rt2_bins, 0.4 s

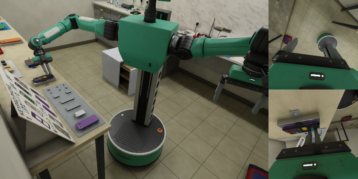R 405 -532 914, 23 61 -76, -93 36 0, 11. L 512 496 1191, 0 0 -100, 0 -100 0, 110. Base. Camera 1050 346 1521, -75 -30 -58, -43 90 9

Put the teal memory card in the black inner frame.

0 129 127 128 134 121 130 232 128 128 128 128 128 128 0 128 128 128
